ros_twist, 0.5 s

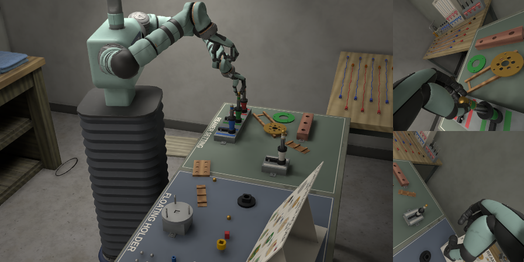R 457 -334 1391, 0 0 -100, 100 0 0, 14, tips 14 21 91, 14 58 92, 5 36 62. L 506 109 1078, 0 -1 -100, -76 -65 0, 11, tips 12 -28 105, 20 -52 105, 5 -52 105. Base. Camera 509 -1816 1952, -9 87 -49, 100 9 -3

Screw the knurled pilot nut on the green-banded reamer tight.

right_twist: {linear: {x: -0.001, y: 0.002, z: 0.001}, angular: {x: 0.00, y: 0.00, z: 0.00}}
right_gripper: {position: 0.014}
right_thumb: {thumb_x: 0.000, thumb_y: 0.000, thumb_z: 0.000}
right_index: {index_x: 0.000, index_y: 0.000, index_z: 0.000}
right_middle: {middle_x: 0.000, middle_y: 0.000, middle_z: 0.000}
left_twist: {linear: {x: -0.001, y: 0.001, z: 0.000}, angular: {x: 0.00, y: 0.00, z: -1.21}}
left_gripper: {position: 0.000}
left_thumb: {thumb_x: 0.003, thumb_y: -0.019, thumb_z: -0.006}
left_index: {index_x: -0.001, index_y: 0.008, index_z: -0.002}
left_middle: {middle_x: 0.000, middle_y: 0.006, middle_z: -0.002}
cmd_vel: {linear: {x: 0.000, y: 0.000}, angular: {z: 0.000}}
